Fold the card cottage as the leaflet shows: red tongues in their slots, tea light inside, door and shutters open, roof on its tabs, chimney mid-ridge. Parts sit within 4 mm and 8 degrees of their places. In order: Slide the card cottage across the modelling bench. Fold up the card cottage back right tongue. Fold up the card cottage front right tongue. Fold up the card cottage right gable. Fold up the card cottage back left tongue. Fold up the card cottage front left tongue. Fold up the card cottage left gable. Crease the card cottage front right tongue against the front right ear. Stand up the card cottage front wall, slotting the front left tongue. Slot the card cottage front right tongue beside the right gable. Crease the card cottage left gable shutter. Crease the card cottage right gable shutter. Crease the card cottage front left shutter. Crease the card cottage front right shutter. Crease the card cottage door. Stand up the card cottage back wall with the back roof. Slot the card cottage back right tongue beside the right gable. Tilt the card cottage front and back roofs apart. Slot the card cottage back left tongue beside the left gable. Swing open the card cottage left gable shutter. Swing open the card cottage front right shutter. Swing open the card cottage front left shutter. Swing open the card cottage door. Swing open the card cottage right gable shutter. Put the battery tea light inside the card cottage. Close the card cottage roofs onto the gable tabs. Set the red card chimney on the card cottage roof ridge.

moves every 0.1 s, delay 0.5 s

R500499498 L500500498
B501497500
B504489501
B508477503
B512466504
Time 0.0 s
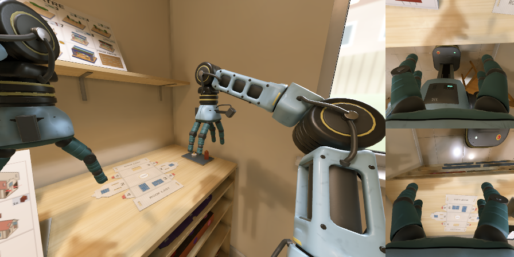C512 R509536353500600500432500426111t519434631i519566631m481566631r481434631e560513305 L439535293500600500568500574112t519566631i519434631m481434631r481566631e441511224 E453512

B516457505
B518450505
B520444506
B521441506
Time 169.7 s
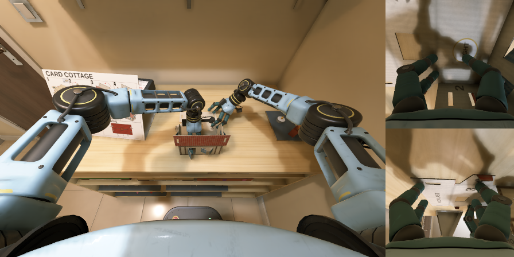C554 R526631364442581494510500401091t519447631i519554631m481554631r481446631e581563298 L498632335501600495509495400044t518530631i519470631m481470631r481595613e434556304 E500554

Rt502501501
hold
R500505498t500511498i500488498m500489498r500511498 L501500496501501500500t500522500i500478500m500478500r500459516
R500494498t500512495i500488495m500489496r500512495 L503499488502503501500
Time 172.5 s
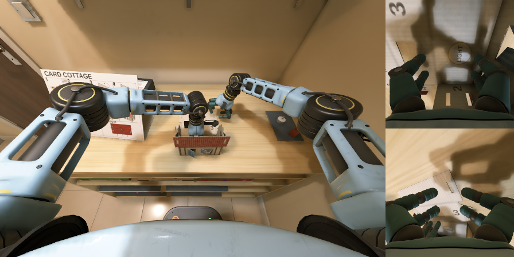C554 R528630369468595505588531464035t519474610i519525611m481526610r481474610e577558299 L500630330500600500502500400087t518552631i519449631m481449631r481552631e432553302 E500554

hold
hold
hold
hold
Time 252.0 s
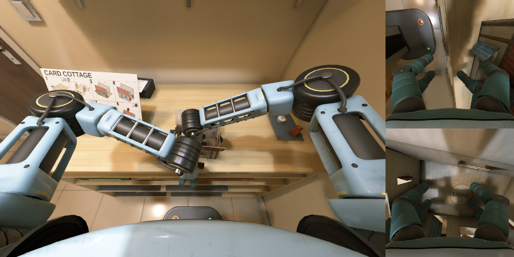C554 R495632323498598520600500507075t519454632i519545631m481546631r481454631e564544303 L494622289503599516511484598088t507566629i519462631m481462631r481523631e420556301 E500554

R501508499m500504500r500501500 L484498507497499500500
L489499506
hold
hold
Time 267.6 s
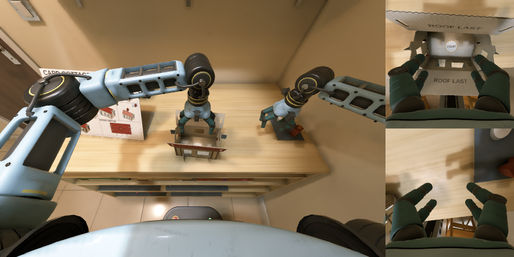C554 R585609337498600509598504480060t518461631i519538631m481539632r481465631e618543263 L500595322500600501600500495089t518552631i519448631m481448631r481552631e426547302 E500554

R532502524t500499500r500496500 L464494502500475500500
R519501515 L465496503500475500500
R508500507502501498500 L466496503500475500500m500499500
Ri500501500 L468497502499475500500i500499500
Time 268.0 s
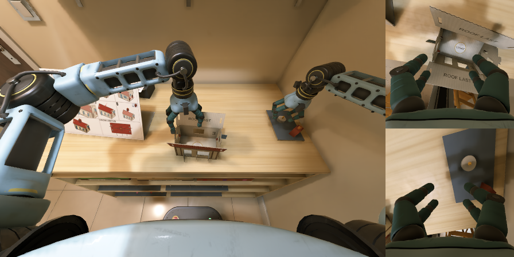C554 R603610351502599515597502475051t518465631i519533631m481534631r481469631e615543268 L489591323500600500598500522081t518549632i519452632m481452632r481548632e416545299 E500554

R500499500 L470498502499475501500
L472499502500475501500e482496488
L473500502500475501500
L473500502500475500500
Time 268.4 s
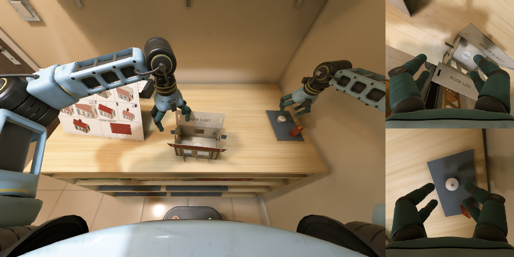C554 R615612360504598518596501472053t518465631i519535631m481534631r481466631e611544274 L476589324500600500586499551085t518551631i519450631m481450631r481550631e404545294 E500554

L474500501500475500500
L474500502500475500500
L474501502500475500500
L474501502500475500500
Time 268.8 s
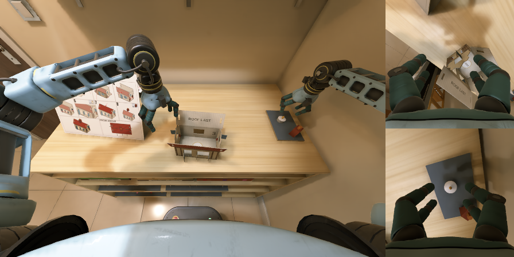C554 R616612361506598519596500472054t518465631i519535631m481535631r481465631e612544274 L467589325500600500570500571085t518551631i519450631m481450631r481550631e400545291 E500554

L474501501500475500500
L477500501500478500500
L481500501500481501500
L488500500500488501500
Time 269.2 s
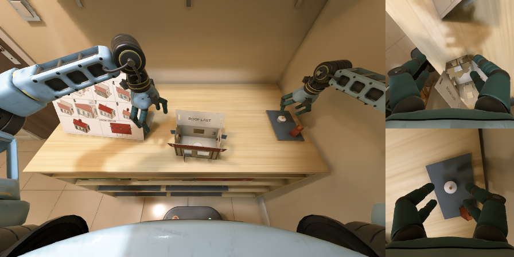C554 R616612361506598519596500472054t518465631i519535631m481535631r481465631e612544274 L459588326500600500548500588085t518551631i519449631m481450631r481550631e394544287 E500554

L493500500
L497500499500498500500
hold
hold
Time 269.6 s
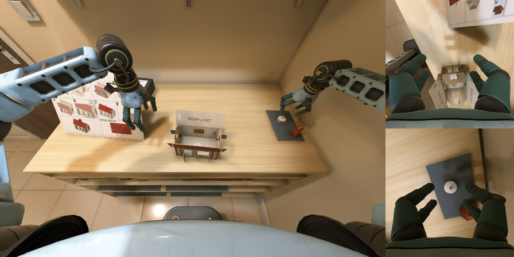C554 R616612361506598519596500472054t518465631i519535631m481535631r481465631e612544274 L450589327501600500519500598085t518551631i519449631m481450631r481550631e388545282 E500554

R499508499t500501500i500499500m500499500r500501500 L500499499t500505500i500495500m500495500r500505500
R500518499t500505499i500492499m500492499r500508499 Lt500514500i500483499m500483499r500517499
R500527499t500501500i500499500m500499500r500501500 Lt500527492i500472492m500472492r500528492
R501530499t500507500i500489499m500489499r500511499 Lt500537483i500463483m500463483r500537483
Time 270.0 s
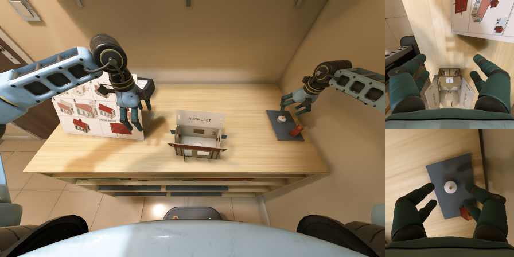C554 R616612361506598519596500472054t518465631i519535631m481535631r481465631e612544274 L448589328500600500511500599085t518551631i519449631m481450631r481550631e388545281 E500554

R500530498t500499501i500501501m500502501r500498501 Lt500528485i500470483m500469483r500531483
R500527498i500502500m500502500 Lt500518488
R500524498t500497500 Li500491493
R499521499
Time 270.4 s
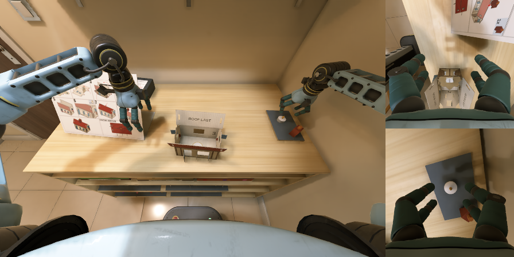C554 R616615361506598519596500472048t518467630i519532631m481532631r481468631e611546275 L448589328500600500511500599103t518560631i519441631m481441631r481559631e388545281 E500554

R499515499i500501500r500499500
hold
hold
hold
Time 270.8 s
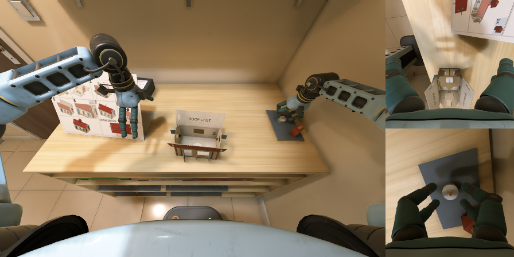C554 R616624361506598519596500472045t518468631i519530631m481530631r481470631e610549276 L448589328500600500511500599112t518592615i519409616m481408615r481592615e388545281 E500554

hold
Rr500499500
hold
R500499499t500505500i500495500m500495500r500505500
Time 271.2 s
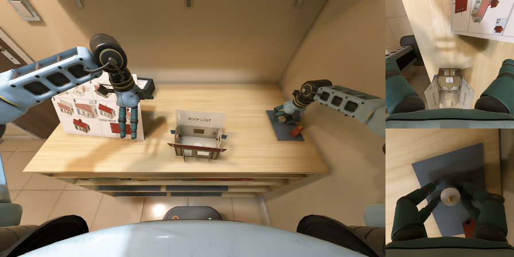C554 R616630361505598519596500472049t518467631i519533631m481532631r481468631e610551277 L448589328500600500511500599112t518593614i519407614m481405613r481595613e388545281 E500554

R500497499
Rt500505500i500495500
R500497499t500505500i500495500m500495500r500505500
Rt500505500i500495500m500495500r500505500
Rt500505500i500495500r500505500
Rt500505500i500495500m500495500r500505500
Rt500505500i500495500m500496500r500505500
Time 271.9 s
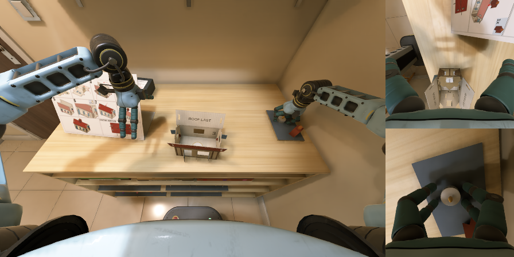C554 R616629361505598519596500472042t518471631i519529631m481529631r481471631e610551277 L448589328500600500511500599112t518593614i519407614m481405613r481595613e388545281 E500554

Rt500505500i500495500m500496500r500505500
Rt500505500i500495500m500496500r500505500
Rt500505500i500495500m500496500r500505500
Rt500505500i500495500m500496500r500505500
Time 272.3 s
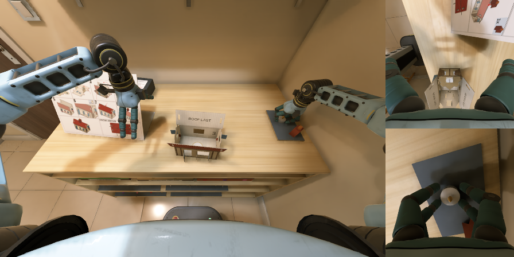C554 R616629361506598519596500472032t518476631i519525631m481525631r481475631e610551277 L448589328500600500511500599112t518593614i519407614m481405613r481595613e388545281 E500554

Rt500501500i500499500m500499500r500502500
Rt500504498i500493497m500492497r500508497
Rt500507497i500487495m500486495r500514495
Rt500510496i500484494m500483494r500517493
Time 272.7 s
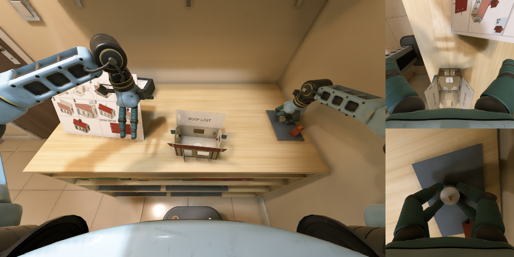C554 R616629361506598519596500472020t518483631i519519631m481520631r481481631e610551277 L448589328500600500511500599112t518593614i519407614m481405613r481595613e388545281 E500554

R499497499m500484494
R499487499
R499474499t500505498
R497460498t500502499i500494497m500489496r500512495
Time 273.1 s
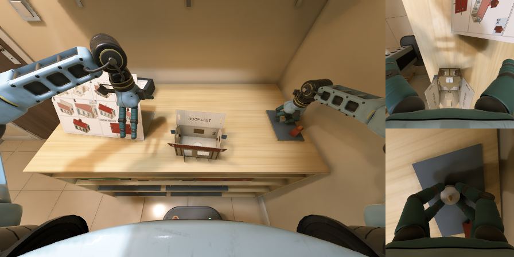C554 R616629361506598519596500472015t519485631i519517631m481519631r481483631e610551277 L448589328500600500511500599112t518593614i519407614m481405613r481595613e388545281 E500554

R491450495500499500500t500501499i500496498m500492497r500510496e506480491
R477452489m500491497r500511496e508479486
R460459482500498500500t499502499i500494497m500489496r500513495
R446468477500497500500t499503499i500492497m500488496r500515494
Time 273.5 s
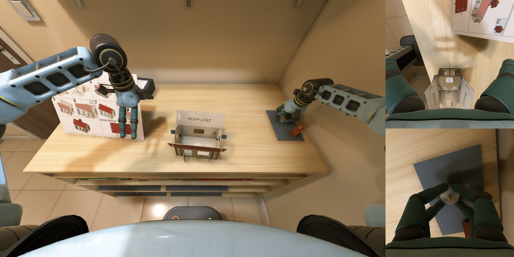C554 R616626361506598519596500471004t519490629i519511629m481517630r481484631e610550277 L448589328500600500511500599112t518593614i519407614m481405613r481595613e388545281 E500554

R439474474499497500500t499504499i500492496m500487495
R435478473499497501500
R434479472499497501500r500515494
R433480472500496501500e498488500
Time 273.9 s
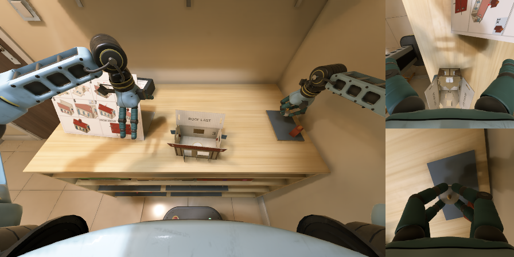C554 R610611359506598520596500473004t519490628i519511629m481517630r481483631e613544272 L448589328500600500511500599112t518593614i519407614m481405613r481595613e388545281 E500554

R434480471499496500500e495488505
R434480471499496500500e492487509
R433480471e489488514
R433480472499497501500e487487516
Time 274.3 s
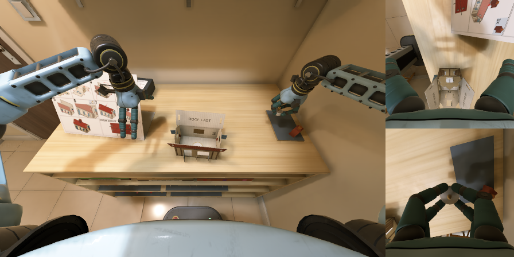C554 R593604352505598520597500475004t519490629i519511629m481517630r481484631e615541269 L448589328500600500511500599112t518593614i519407614m481405613r481595613e388545281 E500554

R433481472499497501500e482484520
R432484473499496501500e477482524
R431488474
R430493476500497501500
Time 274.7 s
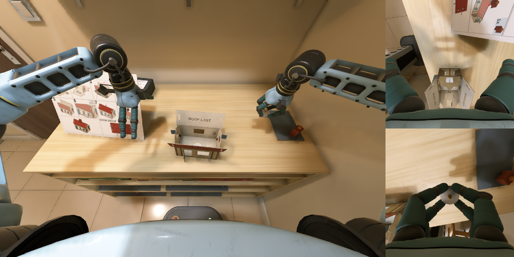C554 R569597342505598520598499480004t519490629i519511629m481517630r481484631e613537270 L448589328500600500511500599112t518593614i519407614m481405613r481595613e388545281 E500554

R429497478500497501500
R428500479500497501500
R428501480499497501500
R430502481499497501500e447490530
